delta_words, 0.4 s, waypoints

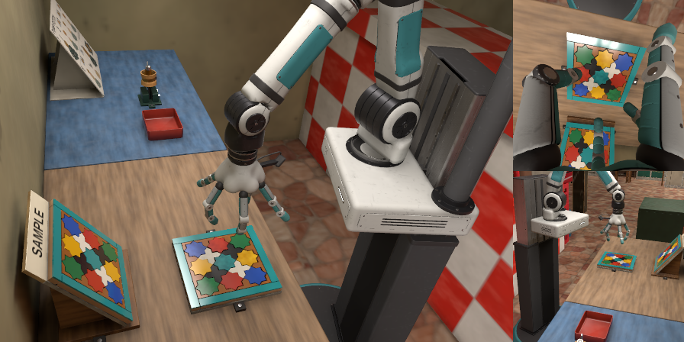R 22 646 730, 0 100 0, -41 0 -91, 89, tips 0 -53 146, 106 -34 135, 31 43 146, -31 42 146, -112 -36 130. Base. Camera 814, 6 58 81, 99 -10 0

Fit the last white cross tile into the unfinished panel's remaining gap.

R right 15 up 20 away 1 tipaway 0 open 1t500499500i504499496m501501500r500501500l498499498 B500500500
